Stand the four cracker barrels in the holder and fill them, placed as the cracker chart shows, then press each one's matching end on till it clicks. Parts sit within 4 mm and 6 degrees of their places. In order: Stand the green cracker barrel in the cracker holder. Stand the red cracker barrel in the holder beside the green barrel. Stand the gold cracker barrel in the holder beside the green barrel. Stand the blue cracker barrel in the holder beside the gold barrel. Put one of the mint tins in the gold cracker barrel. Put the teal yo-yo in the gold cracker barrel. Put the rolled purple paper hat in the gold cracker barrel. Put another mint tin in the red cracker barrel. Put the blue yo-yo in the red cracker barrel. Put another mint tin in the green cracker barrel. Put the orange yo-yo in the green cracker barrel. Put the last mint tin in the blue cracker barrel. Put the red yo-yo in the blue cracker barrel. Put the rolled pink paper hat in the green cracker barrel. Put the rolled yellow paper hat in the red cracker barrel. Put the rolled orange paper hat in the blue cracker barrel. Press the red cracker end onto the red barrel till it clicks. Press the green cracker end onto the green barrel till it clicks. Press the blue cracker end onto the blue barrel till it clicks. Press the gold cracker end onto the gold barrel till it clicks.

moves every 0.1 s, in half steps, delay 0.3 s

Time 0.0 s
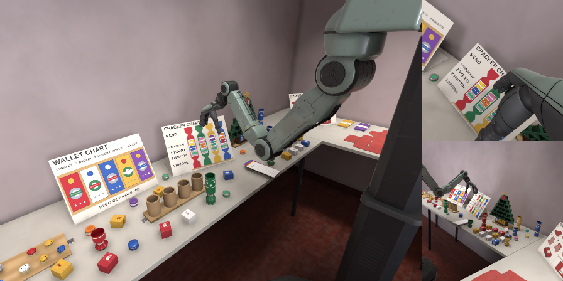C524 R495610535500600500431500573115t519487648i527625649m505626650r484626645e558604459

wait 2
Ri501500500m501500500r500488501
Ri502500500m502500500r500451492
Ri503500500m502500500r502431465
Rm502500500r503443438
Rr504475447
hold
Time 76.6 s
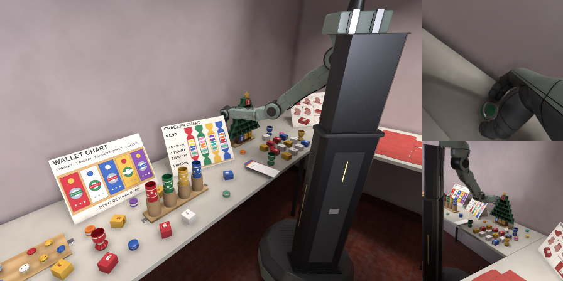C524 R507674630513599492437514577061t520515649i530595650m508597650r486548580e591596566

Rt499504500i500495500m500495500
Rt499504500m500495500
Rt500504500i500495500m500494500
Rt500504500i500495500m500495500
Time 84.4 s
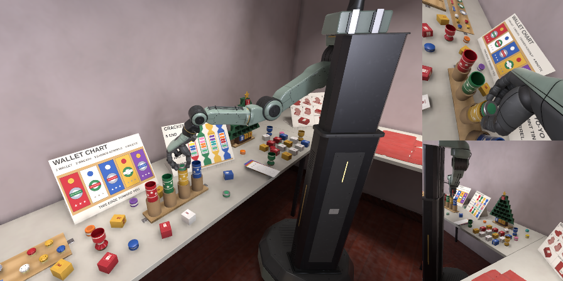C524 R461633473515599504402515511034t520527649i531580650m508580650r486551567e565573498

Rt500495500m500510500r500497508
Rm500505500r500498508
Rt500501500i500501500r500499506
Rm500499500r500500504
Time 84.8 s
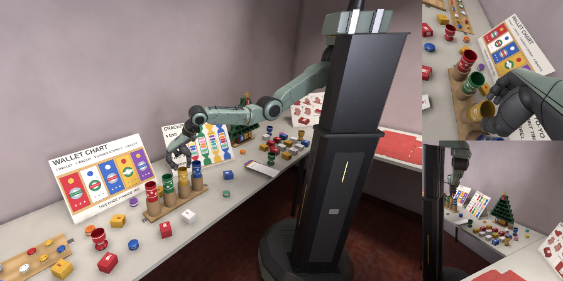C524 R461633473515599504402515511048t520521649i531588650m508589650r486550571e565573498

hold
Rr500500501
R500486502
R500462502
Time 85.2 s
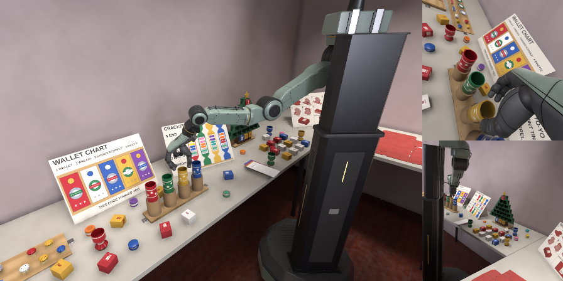C524 R461633473515599504402515511051t520521649i531591650m508591650r486548579e565573498

R505436513
R510418531498498502500
R516420548498496502500
R522434561498494502500
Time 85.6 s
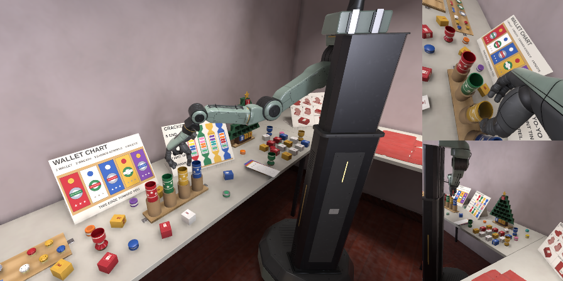C524 R461628473515599504402514511050t520521649i531591650m508591650r486548579e565574499

R526448568496492503500
R532460577497488505500
R538468586495486507500
R543476593496488509500
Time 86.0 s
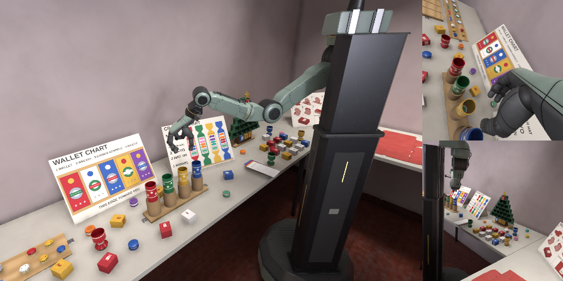C524 R465612484511599503401511508050t520521649i531591650m508590650r486548579e568582506

R543480602498492509500
R537486605500500508500
R531488606500508508500
R527490607501514506500
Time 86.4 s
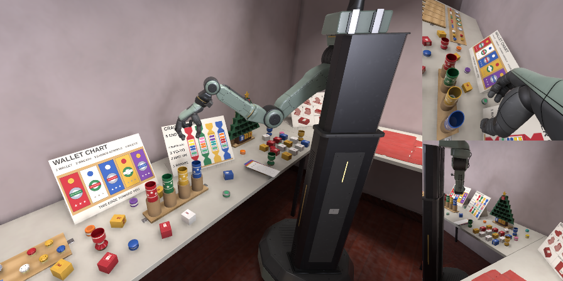C524 R473605503503600501400503498050t520521649i531591650m508590650r486548579e575593518

R524490609501520504500
R520492610501524504500
R520492610501524504500
R521492608500526502500
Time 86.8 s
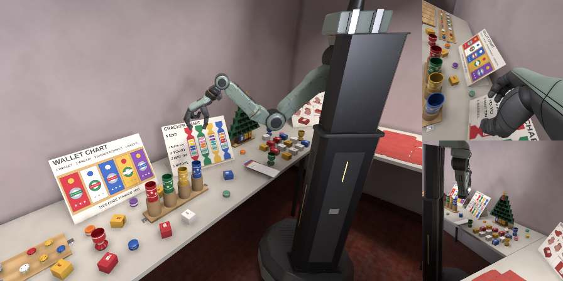C524 R480602526497600501400497505050t520521649i531591650m508590650r486548579e581599528

R521494608500526502500
R523496607500526502500
R523494607500528502500
R525494607500528500500
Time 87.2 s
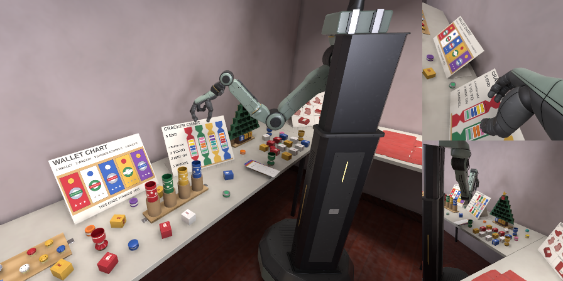C524 R485600550494600501403494525050t520521649i531591650m508590650r486548579e584600537

R527496607500526498500
R529498604498526498500
R533496604498526500500
R535496603500524500500
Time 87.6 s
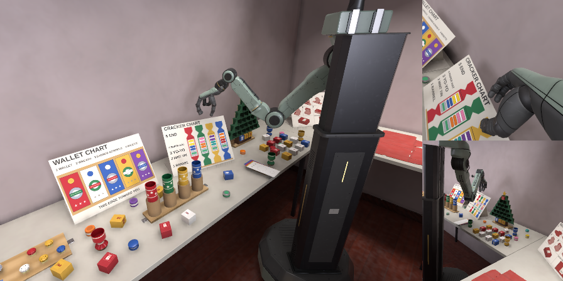C524 R491599574493600501410493544050t520521649i531591650m508590650r486548579e586600546

R537496603498524498500
R539496602498524498500
R543498602500522498500
R546500599500520498500
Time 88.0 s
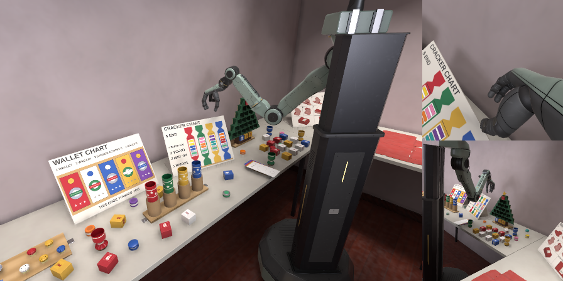C524 R499598597494600500420495560050t520521649i531591650m508590650r486548579e588599556

R550502598498518498500
R554504595498518498500
R555506593497518496500
R559508590497516496500
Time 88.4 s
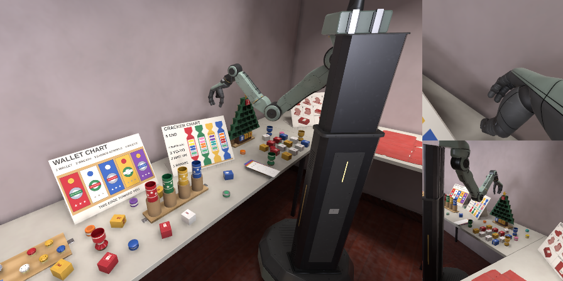C524 R509598619495600499431497573050t520521649i531591650m508590650r486548579e591597565

R561512590500514498500
R564516587500514498500
R568520584500512498500
R569526580500512498500
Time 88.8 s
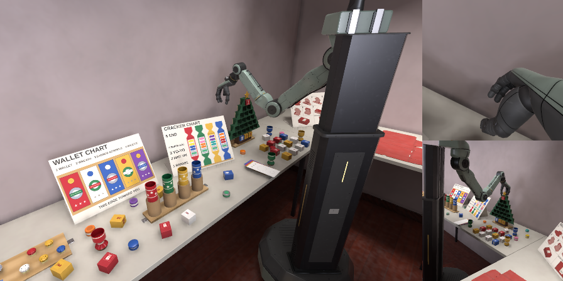C524 R522600639497600497441501581050t520521649i531591650m508590650r486548579e597595575

R569532578500512498500
R570536574499512496500
R571542571501510496500
R571546568502510498500
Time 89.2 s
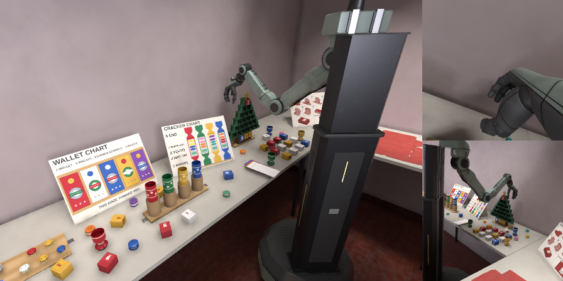C524 R537605658498600496449503586050t520521649i531591650m508590650r486548579e604595582

R570550566502512498500
R570554564504512497500
R569556562504512497500
R569558562504512497500
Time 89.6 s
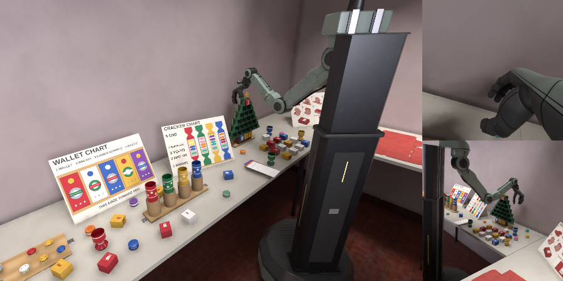C524 R553615673500600495456504590050t520521649i531591650m508590650r486548579e612595586

R567560562504512499500
R563568559506514501500
R556574554506514501500
R548582548504512501500
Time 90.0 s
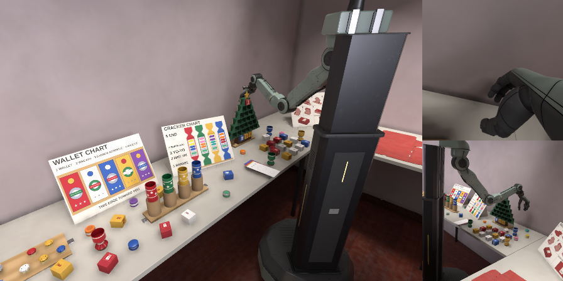C524 R568628687501600496464504593050t520521649i531591650m508590650r486548579e619596589

R539588541504510501500
R528588527504508501500
R516582517
R508570509
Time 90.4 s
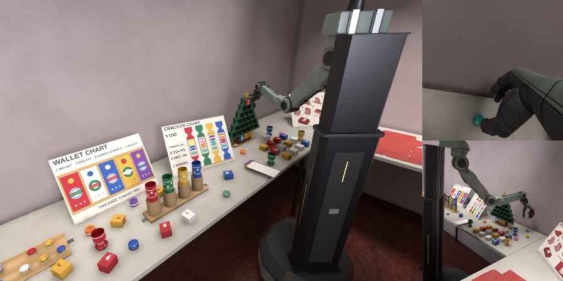C524 R581645699500600498474502596050t520521649i531591650m508590650r486548579e624595592

R503558504502502500500
R500538500
hold
hold
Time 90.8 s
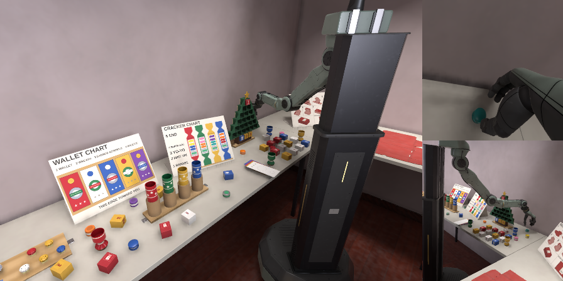C524 R584662702500600499476501597050t520521649i531591650m508590650r486548579e624594594

hold
R500522500
R500544500502500502500
R500546500
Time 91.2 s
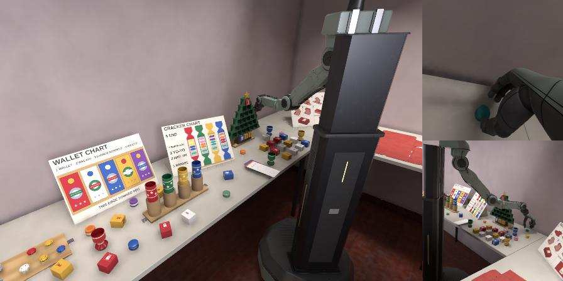C524 R584665702500600499477501597050t520521649i531591650m508590650r486548579e624594594

R500536500
R500518500
R500506498
hold
